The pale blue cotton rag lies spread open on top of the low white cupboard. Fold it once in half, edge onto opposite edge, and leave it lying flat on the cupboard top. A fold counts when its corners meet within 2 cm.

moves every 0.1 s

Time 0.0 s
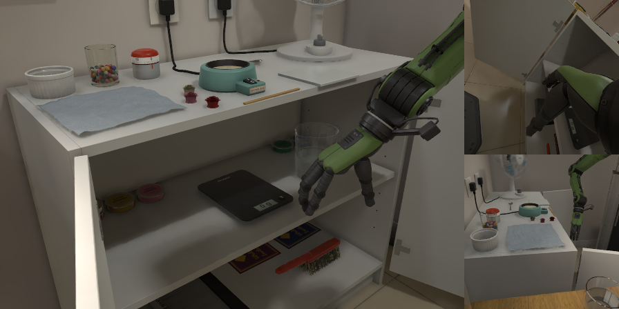C525 R543594408500600500401500483096t515488623i521606624m504606625r487607622e622507444

hold
Rm500498500
Ri498500500m500481499r500489501
Ri496500500m500456485r500458494
Ri495500500m502445462r502437467
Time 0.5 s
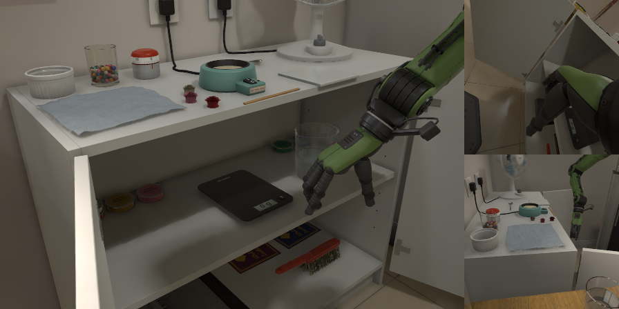C525 R543594408500600500401500483086t515488623i518605624m504572617r487577620e622507444

Rm502459456r503450447
Ri498500500m502483469r502478458
Rr501496480
Rm500499494r500499493
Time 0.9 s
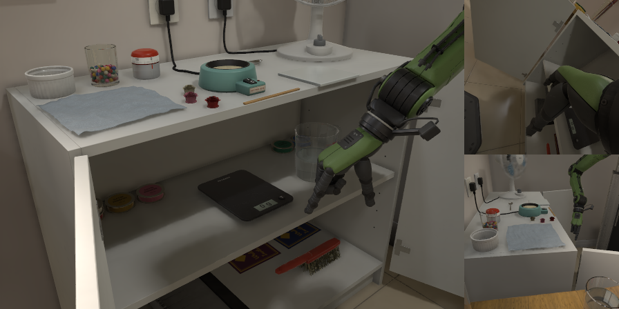C525 R543594408500600500401500483072t515488623i516605624m506544578r490540571e622507444

Rt500501500i500499500m500500496r500500494
R494495497500501500500t500509501i500491501m500500497r500501496
R484488494501504501500t500513501i500489501
R474479490501506502500t500515501i500485501
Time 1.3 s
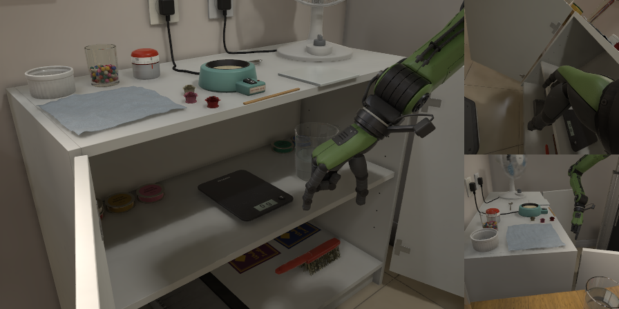C525 R539590406499600501401499487056t515498624i516595625m506544575r490540566e620508443

R468473487501509502500t500513500i500486500
R464468487501510503500t500513500i500487500
R464465488501510504500t500503500i500498500
R465464489501510504500t500511500i500491500m500500498r500500499
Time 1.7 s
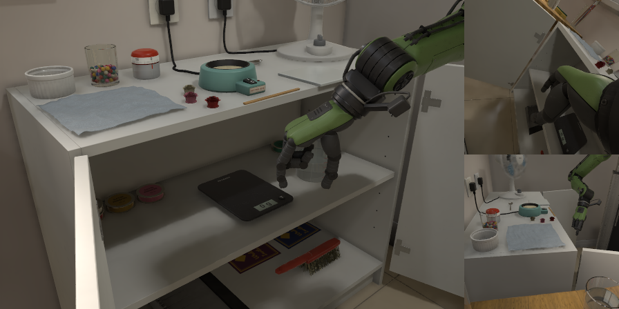C525 R524576401495600503400495501039t515510624i516583625m506544575r490540566e613516441

R466463490501511504500t500503500i500496500m500500499r500499500
R467461492500511505500t500503500i500495500r500500501
R468460493500510505500t500501500i500497500m500500501r500500501
R469459494499510505500t501513498i501486498m500500499r500501498
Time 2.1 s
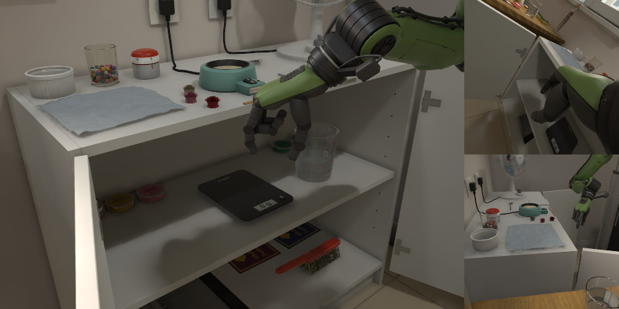C525 R509559398488599504402488517030t515515624i516576625m506544574r490540567e602527434

R470458495499510505500t500502500i499500500m500500501r500500499
R468461499499511504500
R465464505500511504500i499507501m500500501r500500501
R461469510500512503500
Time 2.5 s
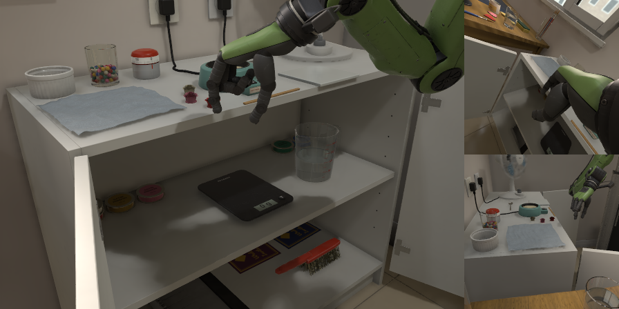C525 R495543398483598505407482533028t515517624i515576625m506544574r490540566e583534427

R458473514499513501500
R457475515498514500500
R457475516498514499500
R458474517497513499500
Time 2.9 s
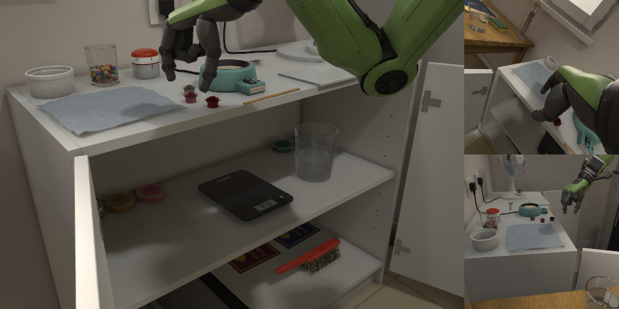C525 R476532405485599505416485552029t515517624i515576626m506544574r490540566e559533421

R459473518497513499500
R460471519496513498500
R461470519495512497500
R467473517496510498500
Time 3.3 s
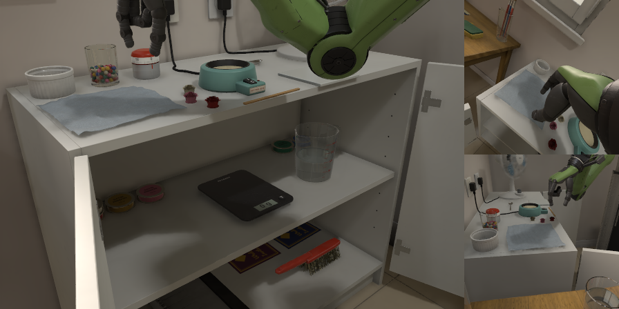C525 R459520412489599500426492567029t515517624i515576626m506544574r490540566e537524416

R476479514496508499500
R487487509498505499500
R496494504499502500500
R500499501
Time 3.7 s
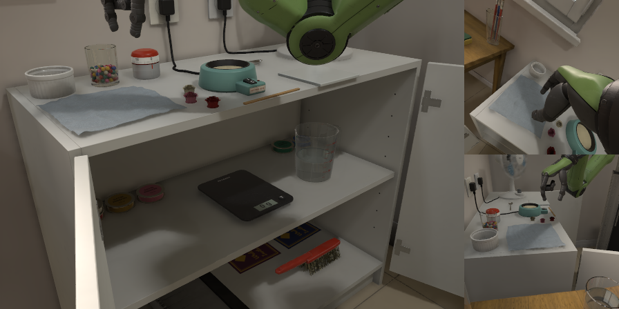C525 R454515415490600498431495572029t515517624i515576626m506544574r490540566e529518415

hold
hold
R500509499499500500500
R499522496498502500500
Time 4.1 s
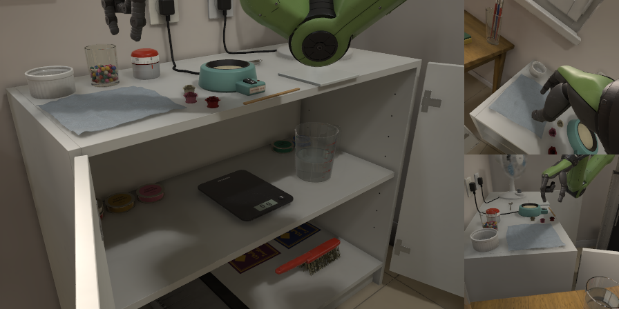C525 R454518415490599497431495572029t515517624i515576626m506544574r490540566e530519415

R499534494496502500500
R498541493496502501500
R498541493495503501500
R499536494495503501500
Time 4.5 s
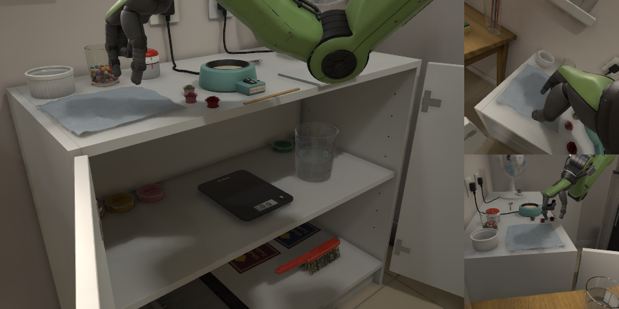C525 R454535412489599491434500575029t515517624i515576626m506544574r490540566e537525414

R499524495497502501500
R500511497
hold
hold
R500499500500500500500
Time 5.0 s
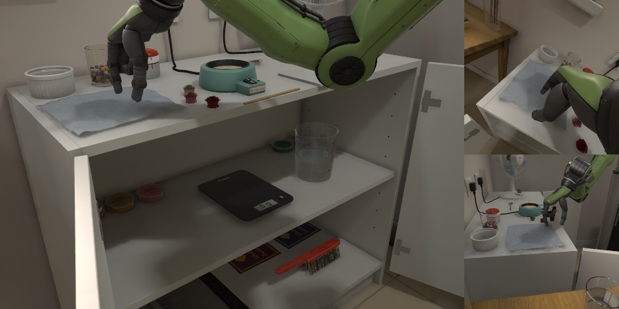C525 R454540411488599489435501576029t515517624i515576626m506544574r490540566e539527413

hold
hold
R500499500
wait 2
R500500500
R501505500500499496500
R502510500501498493500
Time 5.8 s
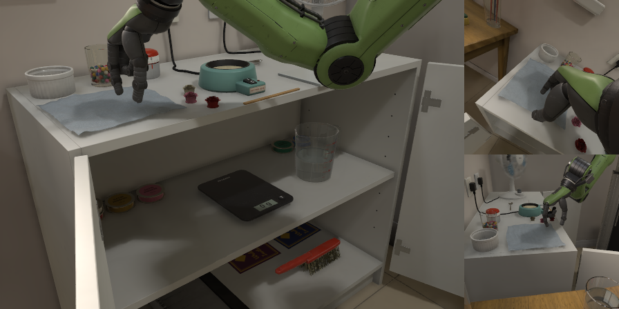C525 R454541411492599489434503575029t515517624i515576626m506544574r490540566e539527412

R502512500501498491500
R503513501501498492500
R502513500500498495500
R501514500
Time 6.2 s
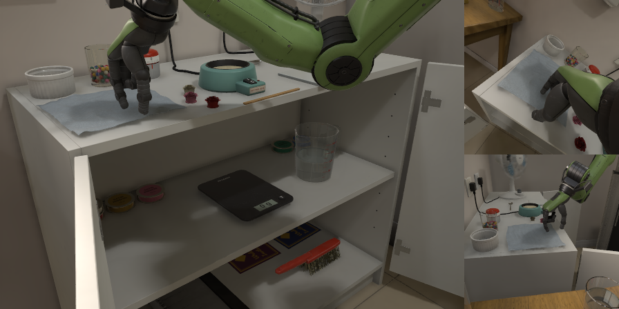C525 R455546412502599490433509574029t515517624i515576626m506544574r490540566e537527411

R500512500
R501509499
R503505496
R507503492499499501500
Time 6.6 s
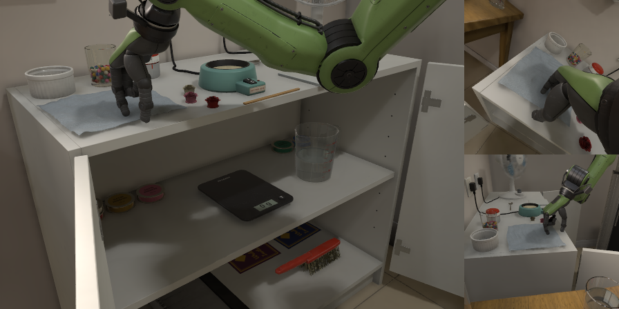C525 R456549411501599489432509573029t515517624i515577625m506544574r490540566e539528410

R512503487499498501500
R515503484498498501500
R516503482498498501500
R516503482498497500500
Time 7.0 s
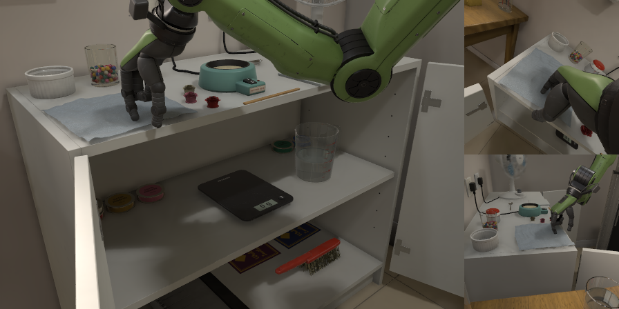C525 R462549404498599487430508571029t515517624i515577625m506544574r490540566e544532409

R514503484498498500500
R511503488498499500500
R506503493499499500500i500499500
R502503496
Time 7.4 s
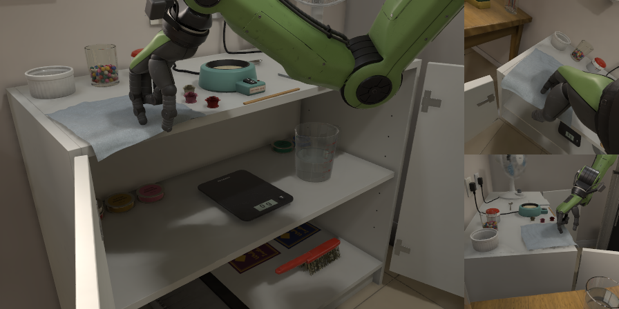C525 R465549400497599486428508569029t515517624i515577625m506544574r490540566e548534408

hold
Ri500499500
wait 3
R502500500502495504500
R503498501505491509500
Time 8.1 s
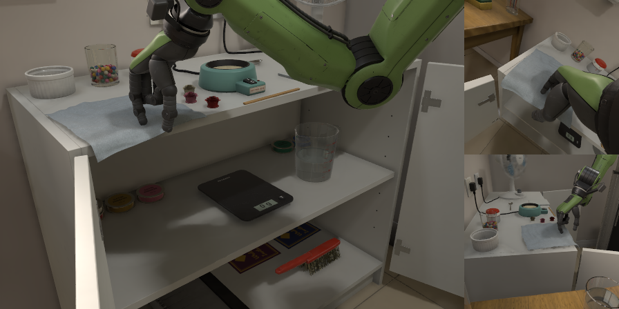C525 R465549400496599487426506567029t515516624i515577625m506544574r490540566e549535409

R502498500503491514500
R499501497500493516500
R499504495500492516500
R499504495501490515500
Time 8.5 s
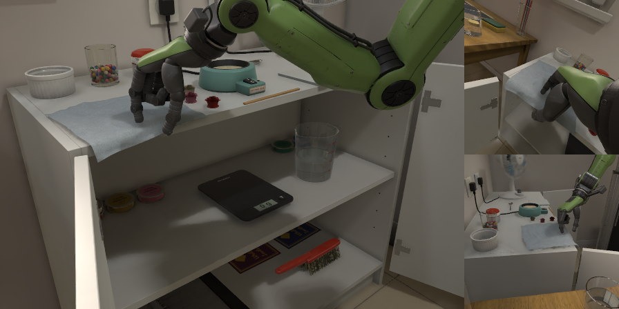C525 R465549400476596488419487557029t515516624i515576625m506544574r490540566e561537415

R500503496503488513500
R500504496505487512500
R500504496506487511500
R500504497507487510500
